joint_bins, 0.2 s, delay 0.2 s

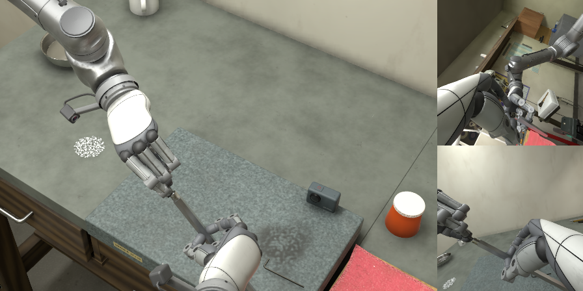R joints 65 54 -21 99 107 -63 39, 662 -118 286, -26 76 -59, 86 46 21, 0, tips 18 41 123, 19 62 124, 7 49 67, -11 46 60. L joints 144 52 -119 95 -147 -18 -104, 617 -75 351, 52 -47 -72, 7 86 -51, 14, tips 16 -30 122, 18 -72 124, 7 -47 79, -11 -43 71. Torso joints 633. Camera 565 -689 1092, 14 67 -73, 98 -18 2

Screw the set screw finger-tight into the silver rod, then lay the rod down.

128 128 128 128 128 128 128 0 128 128 128 128 128 128 128 128 128 128 128 128 126 134 136 141 152 164 136 33 128 128 128 128 128 128 128 128 128 128 128 128 128
